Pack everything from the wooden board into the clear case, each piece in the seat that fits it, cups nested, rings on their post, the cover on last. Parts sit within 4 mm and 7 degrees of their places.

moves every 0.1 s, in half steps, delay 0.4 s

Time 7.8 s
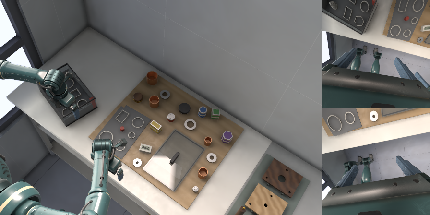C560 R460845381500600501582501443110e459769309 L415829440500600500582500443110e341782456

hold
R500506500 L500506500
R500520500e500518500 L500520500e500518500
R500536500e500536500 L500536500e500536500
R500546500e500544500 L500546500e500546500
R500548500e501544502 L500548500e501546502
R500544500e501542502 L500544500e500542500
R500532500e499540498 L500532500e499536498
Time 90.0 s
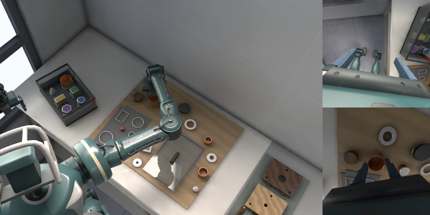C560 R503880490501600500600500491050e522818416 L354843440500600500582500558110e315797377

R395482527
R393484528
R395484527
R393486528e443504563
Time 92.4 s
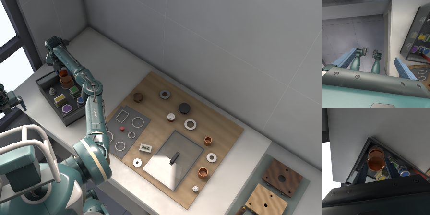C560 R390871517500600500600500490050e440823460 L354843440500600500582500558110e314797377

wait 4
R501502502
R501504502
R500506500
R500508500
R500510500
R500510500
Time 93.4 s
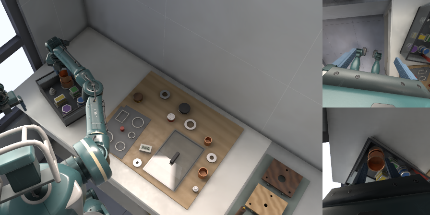C560 R390872517500600500600500490050e440824460 L354843440500600500582500558110e314797377

R500510500
R500510500
R500510500
R500510500
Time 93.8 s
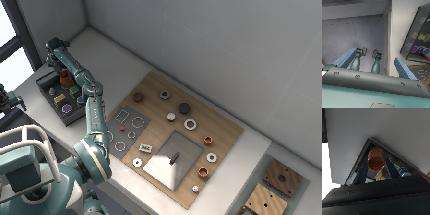C560 R390874517500600500600500490050e440824460 L354843440500600500582500558110e314797377

R500510500
R500508500
R500508500
R500510500
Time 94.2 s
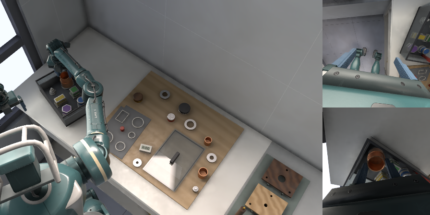C560 R390876517500600500600500490050e440826460 L354843440500600500582500558110e314797377

R500510500
R500510500
R500510500
R500510500
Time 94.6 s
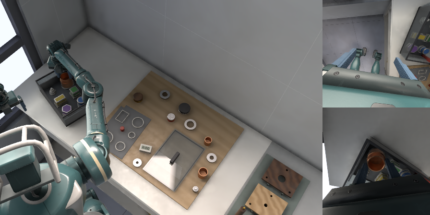C560 R390878517500600500600500490050e440827460 L354843440500600500582500558110e314797377

R500510500
R500510500
R500506500
R500502500
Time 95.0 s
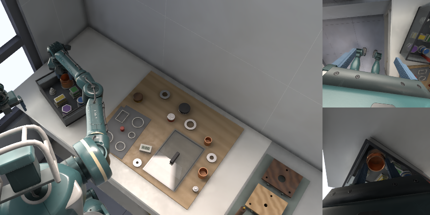C560 R390881517500600500600500491050e440828460 L354843440500600500582500558110e314797377

hold
hold
R500500500500500500506
hold
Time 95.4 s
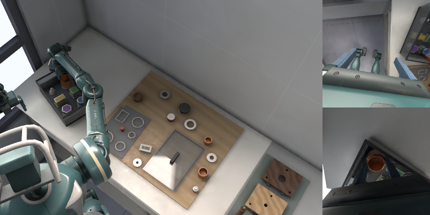C560 R390883517500600500600500491050e440829459 L354843440500600500582500558110e314797377

hold
hold
hold
hold
R500486500
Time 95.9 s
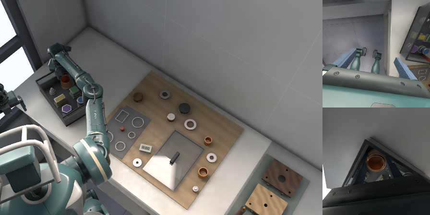C560 R390883517500600500600500491056e440829459 L354843440500600500582500558110e314797377

R500468500
R502444499e506468504
R508430497500500500519
R538440487502500499500
R571462474504500501500
R592486467504500501500
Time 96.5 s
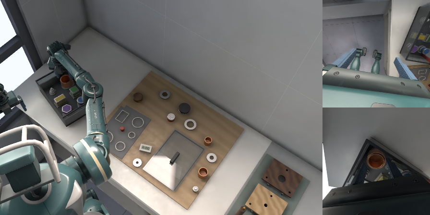C560 R390878517500600500600500491056e440827460 L354843440500600500582500558110e314797377

R599498462504500499500
R602506459506500498500e624504473
R603508461506500500500e619498464
R603506461504500499500
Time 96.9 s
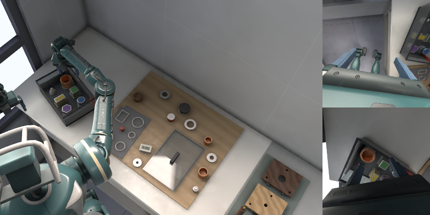C560 R401867513500600503600500491075e453822461 L354843440500600500582500558110e315797377

R603506461504500499500
R603506461506500498500
R603508461506500498500
R601506462504500501500
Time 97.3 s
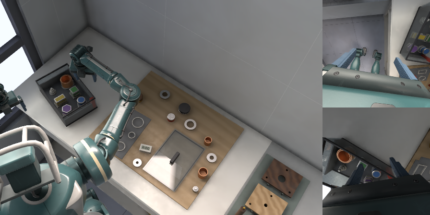C560 R423868505501600508600500491075e480823455 L354843440500600500582500558110e315797377

R601506462504500501500
R601504462506500498500
R601506462506500498500
R601506462504500499500
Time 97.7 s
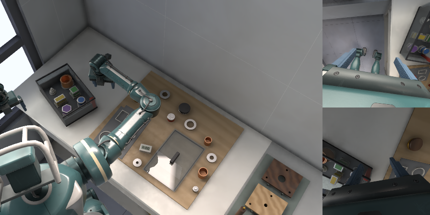C560 R443869498501599512600500491075e501823443 L354843440500600500582500558110e315797377

R603506461504500499500
R601506462506500500500e541488408
R599506462506500500500
R599504462506500498500
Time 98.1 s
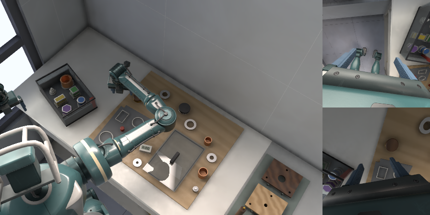C560 R468871489502599517600500491075e517819425 L354843440500600500582500558110e315797377

R601504462506500498500
R601506462506500498500
R603506461506500500500e507500422
R599506462506500500500e504508429
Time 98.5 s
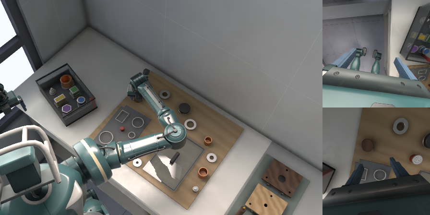C560 R490873481502598521600500491075e526816405 L354843440500600500582500558110e315797377

R602504464506502498500e500506439
R601504462506500498500e498508444
R601506462506500498500
R599512462506500498500
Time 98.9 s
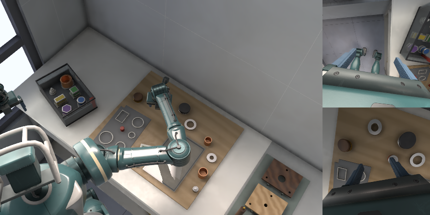C560 R513874473502597525600500491075e529814387 L354843440500600500582500558110e315797377

R593518464506500498500
R568522475
R540526487502500499500
R517520494
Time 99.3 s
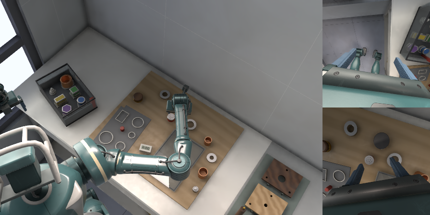C560 R535875465503595530600500491075e529816374 L354843440500600500582500558110e315797377

hold
hold
hold
hold
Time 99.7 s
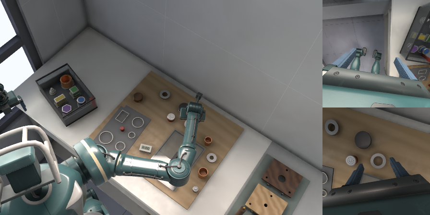C560 R548880461503595532600500491075e528819370 L354843440500600500582500558110e315797377

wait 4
R500510500e501494504
R500520500e501498504
R500534500
R500544500
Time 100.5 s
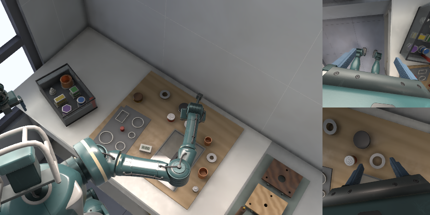C560 R548881461503595532600500491075e528820369 L354843440500600500582500558110e315797377

R500540500
R500530500
R500522500
R500518500
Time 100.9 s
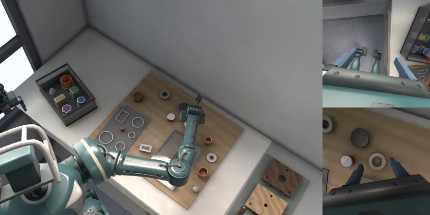C560 R548886461503595532600500491075e528820370 L354843440500600500582500558110e314796377

R500510500
hold
hold
R500500500500500500479
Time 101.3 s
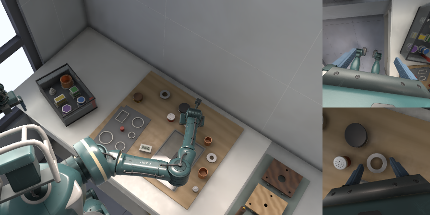C560 R548892461503595532600500491075e528823371 L354843440500600500582500558110e314796377

hold
hold
hold
hold
hold
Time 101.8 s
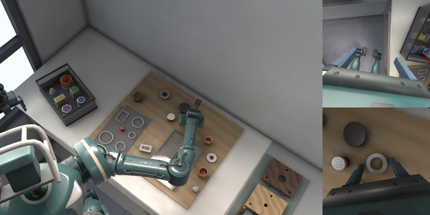C560 R548893461503595532600500491070e528823371 L354843440500600500582500558110e314796377

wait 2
R500482500
R496462501
R480442504500494500500
R460430512497488499500
R432442519496482499500e501480510
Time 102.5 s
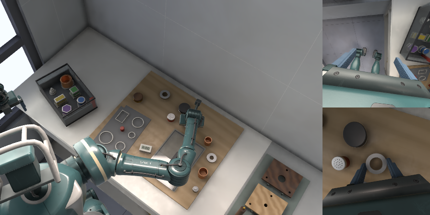C560 R548893461503595532600500491058e528823371 L354843440500600500582500558110e314796377

R410460526496478499500e502484518
R400478528495476497500e503486527
R397486526495474497500e503490535
R398488528496472499500e503494541
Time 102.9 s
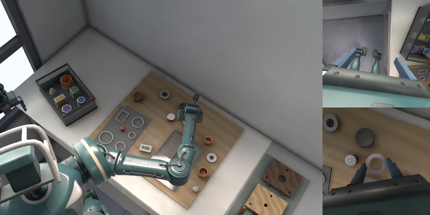C560 R543882462502595532600499496058e528818370 L354843440500600500582500558110e314796377

R398490528496472501500e503496546
R395492527496474501500e502502550
R393490528497474499500e499500559
R396488529497472499500e496500565
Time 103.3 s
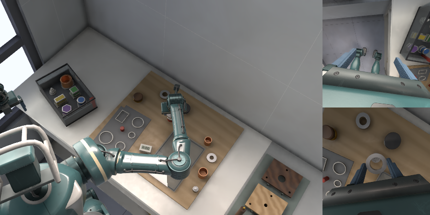C560 R522876467499596528599497514058e529815376 L354843440500600500582500558110e314796377

R398490528496472501500e493508572
R396488529496474501500
R395488527498474501500
R397490526499474503500
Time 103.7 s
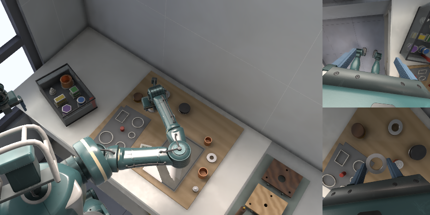C560 R499873472494597525594497534058e529814387 L354843440500600500582500558110e314796377

R395488527499472503500
R396488529499472503500
R396490529501472502500
R396490529501474502500
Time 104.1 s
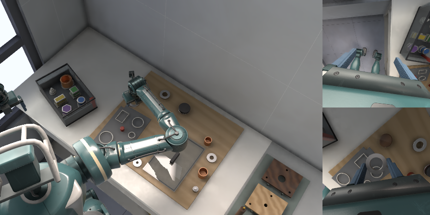C560 R477871478490597521585498552058e526815404 L354843440500600500582500558110e314796377

R397488526501474502500
R397488526501472502500
R396488529501472502500
R398488528501474504500
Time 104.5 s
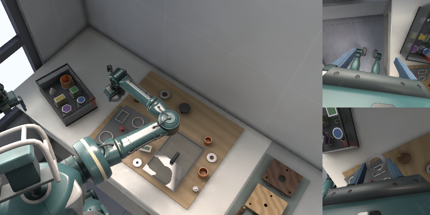C560 R454868483484597517572499569058e519817422 L354843440500600500582500558110e314796377

R397488526501474504500
R395488527501474504500
R396488529501474504500
R398488528504474505500
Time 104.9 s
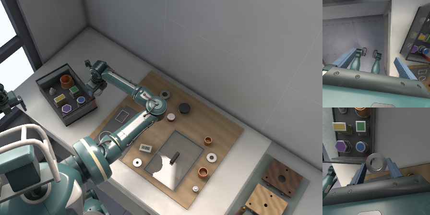C560 R431866489480597514557500582058e505820439 L354843440500600500582500558110e314796377

R397488526504474505500e413496538
R395490527504472505500e406490534
R396494529504474505500
R403512526504476505500
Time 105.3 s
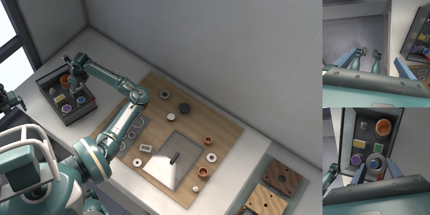C560 R411863494476597510542501591058e487822452 L354843440500600500582500558110e314796377

R417532522504478505500
R452552514503488503500
R485562505
R501564502
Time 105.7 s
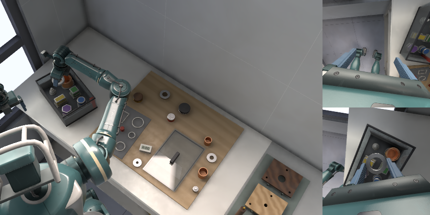C560 R386861500471595506520500598058e467821459 L354843440500600500582500558110e314796377

R503562501
R502562499
R502560499
R500550500
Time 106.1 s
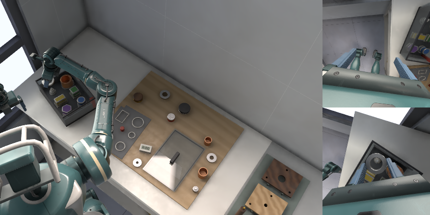C560 R373871503468595504509499600058e455825460 L354843440500600500582500558110e314796377

R500540500e497510499
R502522499
hold
hold
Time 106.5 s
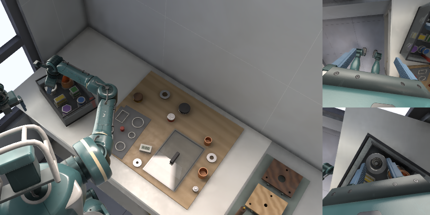C560 R373884503468595504510499600058e455831460 L354843440500600500582500558110e314796377

hold
hold
hold
hold
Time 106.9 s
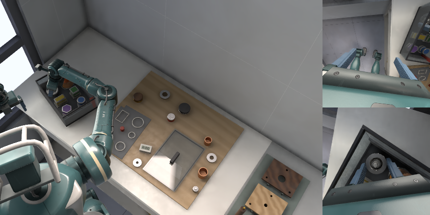C560 R374890503468595504510499600058e455833460 L354843440500600500582500558110e314796377

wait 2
R499500498
hold
R499502498
R500506500
R500510500
R500512500
R500510500
R500510500
